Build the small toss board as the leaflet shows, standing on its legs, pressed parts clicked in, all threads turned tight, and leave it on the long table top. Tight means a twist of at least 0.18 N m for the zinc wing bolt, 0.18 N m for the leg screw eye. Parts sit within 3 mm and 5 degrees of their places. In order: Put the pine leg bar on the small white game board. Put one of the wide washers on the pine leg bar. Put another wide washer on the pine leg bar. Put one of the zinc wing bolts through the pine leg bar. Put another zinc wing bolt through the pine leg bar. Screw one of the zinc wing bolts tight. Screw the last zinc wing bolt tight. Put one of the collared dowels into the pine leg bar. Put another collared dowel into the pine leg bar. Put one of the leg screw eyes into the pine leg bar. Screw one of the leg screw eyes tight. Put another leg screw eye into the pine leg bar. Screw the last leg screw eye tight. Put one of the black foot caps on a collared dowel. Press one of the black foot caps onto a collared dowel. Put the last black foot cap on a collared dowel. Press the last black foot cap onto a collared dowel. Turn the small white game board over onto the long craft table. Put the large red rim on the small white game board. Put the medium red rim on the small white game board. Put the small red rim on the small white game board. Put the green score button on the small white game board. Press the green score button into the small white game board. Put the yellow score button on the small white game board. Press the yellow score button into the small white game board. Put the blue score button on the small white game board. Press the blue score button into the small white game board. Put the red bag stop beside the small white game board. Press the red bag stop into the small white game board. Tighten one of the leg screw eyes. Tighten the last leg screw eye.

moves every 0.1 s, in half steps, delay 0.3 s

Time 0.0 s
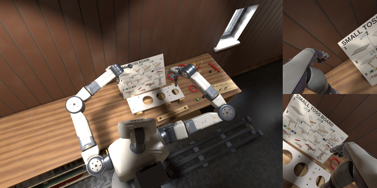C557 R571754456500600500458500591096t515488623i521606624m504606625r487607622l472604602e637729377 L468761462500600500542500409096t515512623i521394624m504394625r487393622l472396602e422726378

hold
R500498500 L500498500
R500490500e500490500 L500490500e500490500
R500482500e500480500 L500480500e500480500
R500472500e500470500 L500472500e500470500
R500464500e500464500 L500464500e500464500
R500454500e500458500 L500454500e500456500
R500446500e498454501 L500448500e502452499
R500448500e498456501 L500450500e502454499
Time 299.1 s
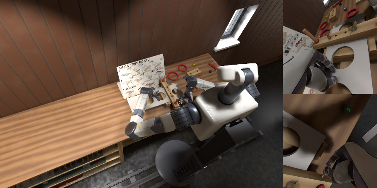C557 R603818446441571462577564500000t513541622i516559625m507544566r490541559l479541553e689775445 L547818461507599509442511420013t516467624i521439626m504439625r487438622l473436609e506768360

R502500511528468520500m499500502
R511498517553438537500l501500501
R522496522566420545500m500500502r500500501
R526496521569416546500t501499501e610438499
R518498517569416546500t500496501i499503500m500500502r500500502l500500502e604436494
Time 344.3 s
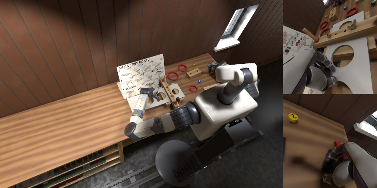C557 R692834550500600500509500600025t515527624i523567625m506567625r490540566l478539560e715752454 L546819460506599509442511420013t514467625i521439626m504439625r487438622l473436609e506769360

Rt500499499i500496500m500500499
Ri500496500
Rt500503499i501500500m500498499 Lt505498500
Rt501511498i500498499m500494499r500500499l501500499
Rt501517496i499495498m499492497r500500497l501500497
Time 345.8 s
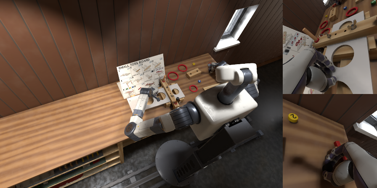C557 R692834550500600500509500600015t516531624i524561625m506561625r490540560l479539554e715752454 L546819460506599509442511420014t514468624i521439626m504439625r487438622l473436609e506769360

R482440495500498500500r500501499l500501499
R465422487500496500500m499490496r500501499e534460497
R451410480500494500500 Lt505497500
R441404476500492500500t501519493i499491497r499501499l500501500
R436402475498492501500
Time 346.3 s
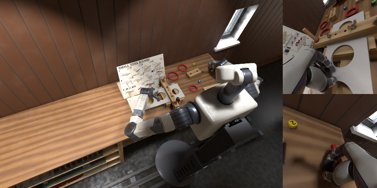C557 R691825549500600501509500600015t516531624i523561625m507561625r490541557l478541552e719748453 L546819460506599509442511420014t514468624i521439626m504439625r487438622l473436609e506769360

R436400475498492501500 Lt505497500
R435406474498492501500m500489495r500501500
R429416473497492499500
R419438468497490499500
R403466461498488501500
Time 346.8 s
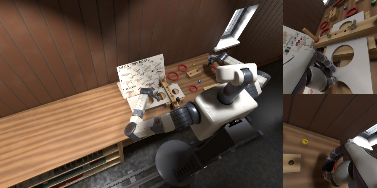C557 R676800543500600501503499600014t515532624i524561625m506561625r490543556l478542551e726738453 L546819460506599509442511420013t514468624i521439626m504439625r487438622l473436609e506769360

R392488456498486501500e464524522
R389498456500486500500e454530525
R389502456500486500500e447534525
R388504454498486501500
R388502454498486501500
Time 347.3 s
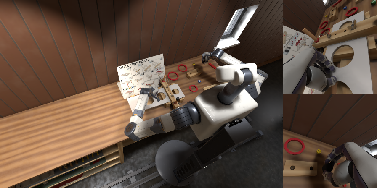C557 R654787533500600500493500600014t515531624i524561625m507561625r490543556l478542551e721740457 L546819460506599509442511420013t514467624i521439626m504439625r487438622l473436609e506768360

R385502454500486500500
R388502454500486500500
R388502454500486500500
R388502454500486500500e416524522
R388502454500486500500e412518520
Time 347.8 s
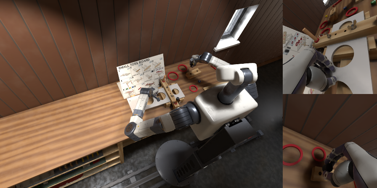C557 R625787521500600500481499598014t515531624i524561625m507561625r490543556l478542551e705749463 L546819460506599509442511420013t514467625i521439626m504439625r487438622l473436609e506768360

R388502454498488501500e410518516 Lt505498500
R387502452498486501500
R390500453500486500500
R391500455500486500500
R405502462500488500500
